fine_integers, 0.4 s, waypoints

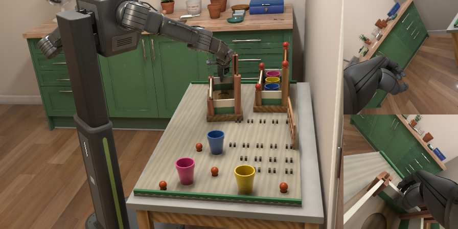R 612 -4 103, 2 4 -100, 56 83 4, 16, tips 12 25 104, 20 54 106, 5 53 105, -8 34 55, -18 33 50. L 241 496 248, -1 3 -100, -90 -43 0, 16, tips 12 -25 105, 20 -53 106, 5 -54 105, -8 -34 56, -18 -33 50. Base. Camera -662 -1671 910, 45 79 -43, 84 -54 -10
61195,-435,10299,9164,29955,669,1594,1244,2501,10417,2002,5365,10567,525,5345,10512,-796,3426,5511,-1772,3276,5014,24088,49589,24786,-26404,16664,341,1554,1224,-2532,10450,1967,-5331,10564,503,-5362,10521,-826,-3356,5584,-1807,-3287,5048,0,0,0

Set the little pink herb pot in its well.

60865,-667,14358,9296,29917,663,4057,1243,1076,10419,2004,6801,10542,527,6808,10514,-797,3427,5517,-1761,3276,5020,24096,49583,24788,-26394,16658,348,1546,1217,-2543,10450,1969,-5325,10565,433,-5366,10521,-810,-3362,5543,-1758,-3266,5010,-2,-7,-4
